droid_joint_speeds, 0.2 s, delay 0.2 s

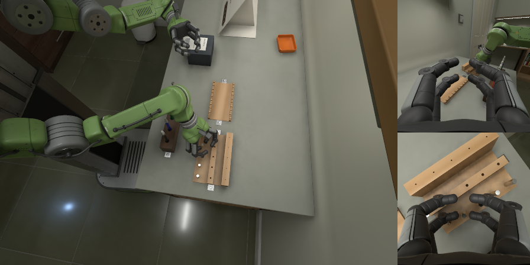R joints -26 -2 31 65 123 99 -55, 547 -89 33, 38 -30 -88, -62 -78 1, 19, tips 18 -17 131, 18 17 131, -18 17 131, -18 -17 131. L joints 45 -15 57 33 135 -132 34, 477 251 190, 50 -87 0, -87 -50 0, 18, tips 18 17 147, 18 -17 147, -18 -17 147, -18 17 146. Torso joints 778. Base. Camera 561 -295 716, -7 37 -93, 100 6 -5

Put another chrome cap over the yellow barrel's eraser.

[0.00, 0.00, 0.00, 0.00, 0.00, -0.01, 0.01, 0.85, 0.000, 0.000, 0.000, 0.000, 0.000, 0.000, 0.000, 0.000, 0.000, 0.000, 0.000, 0.000, 0.00, 0.00, 0.00, 0.00, 0.00, 0.00, 0.00, 0.86, 0.000, 0.000, 0.000, 0.000, 0.000, 0.000, 0.000, 0.000, 0.000, 0.000, 0.000, 0.000, 0.000, 0.000, 0.000, 0.00]
